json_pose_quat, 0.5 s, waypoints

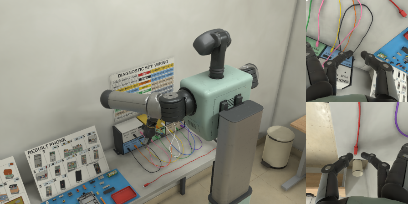R 294 -339 50, 5 -20 -98, 98 20 1, 18, tips 0 -18 145, 23 101 130, 0 17 146, -23 103 129. L 432 147 167, 19 10 -98, -49 87 -1, 18, tips 0 18 145, 23 -103 129, 0 -17 146, -23 -102 129. Base. Camera -790 902 1299, 72 -48 -50, -56 -83 -3
{"right": {"position": [0.294, -0.339, 0.050], "rotation": [0.085, 0.629, 0.770, -0.061], "gripper": 0.018, "thumb": [0.000, -0.018, 0.145], "index": [0.023, 0.101, 0.130], "middle": [0.000, 0.017, 0.146], "ring": [-0.023, 0.103, 0.129]}, "left": {"position": [0.432, 0.147, 0.167], "rotation": [0.107, -0.252, 0.961, 0.025], "gripper": 0.018, "thumb": [0.000, 0.018, 0.145], "index": [0.023, -0.103, 0.129], "middle": [0.000, -0.017, 0.146], "ring": [-0.023, -0.102, 0.129]}, "base": [0.000, 0.000, 0.000]}

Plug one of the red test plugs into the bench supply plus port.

{"right": {"thumb": [0.000, -0.019, 0.145], "index": [0.023, 0.102, 0.129], "middle": [0.000, 0.018, 0.146]}, "left": {"position": [0.349, 0.203, 0.149], "rotation": [0.097, -0.514, 0.851, 0.052], "thumb": [0.000, 0.019, 0.144], "index": [0.023, -0.102, 0.130], "ring": [-0.023, -0.103, 0.129]}}
